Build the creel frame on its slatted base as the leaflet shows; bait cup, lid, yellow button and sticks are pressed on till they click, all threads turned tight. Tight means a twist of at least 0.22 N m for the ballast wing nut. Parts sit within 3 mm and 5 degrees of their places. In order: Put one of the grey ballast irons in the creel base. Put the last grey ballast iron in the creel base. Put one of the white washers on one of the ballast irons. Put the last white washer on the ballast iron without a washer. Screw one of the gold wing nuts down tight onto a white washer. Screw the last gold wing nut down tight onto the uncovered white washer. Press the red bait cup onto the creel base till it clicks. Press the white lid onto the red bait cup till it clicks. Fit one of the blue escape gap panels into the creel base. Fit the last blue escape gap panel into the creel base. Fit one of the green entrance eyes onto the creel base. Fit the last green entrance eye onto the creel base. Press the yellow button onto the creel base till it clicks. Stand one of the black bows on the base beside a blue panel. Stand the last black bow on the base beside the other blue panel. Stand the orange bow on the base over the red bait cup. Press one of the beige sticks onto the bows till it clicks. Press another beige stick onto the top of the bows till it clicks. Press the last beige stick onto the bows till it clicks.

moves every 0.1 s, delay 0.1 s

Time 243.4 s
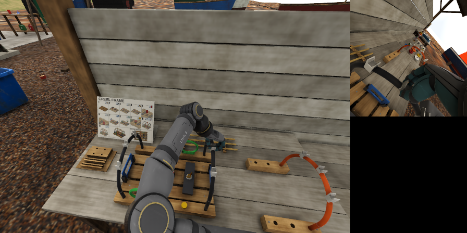C540 R542625345500600500599500487013t513526604i520551605m506551605e489589273

R501502500
R501501500
hold
hold
hold
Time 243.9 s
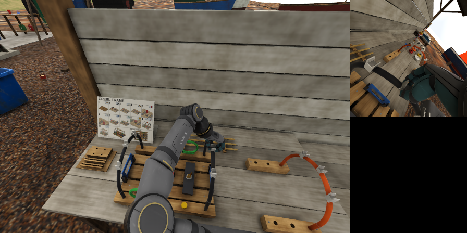C540 R542627345500600500599500487013t513526604i520551605m506551605e489589273

hold
hold
hold
R502499501
hold
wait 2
